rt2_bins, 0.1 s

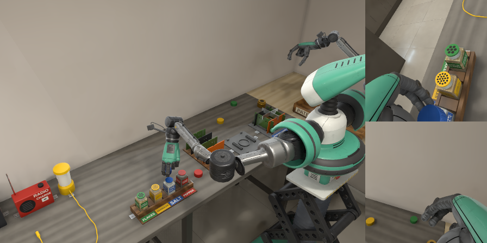R 446 -357 418, 14 45 -88, 99 -5 13, 60, tips 16 9 125, 24 84 125, 6 84 125, -10 41 66, -22 39 59. L 411 552 145, 12 -3 -99, 73 -68 11, 36, tips 15 -19 124, 24 -70 125, 6 -70 125, -10 -42 56, -22 -42 51. Base. Camera -489 1158 1130, 66 -51 -56, -61 -79 0

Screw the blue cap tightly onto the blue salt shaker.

0 128 128 128 128 128 128 94 128 128 128 128 128 128 128 128 128 128 128 128 128 128 128 124 129 126 129 134 134 199 128 128 128 128 128 128 128 128 128 128 128 128 128 128 128 128 128 128
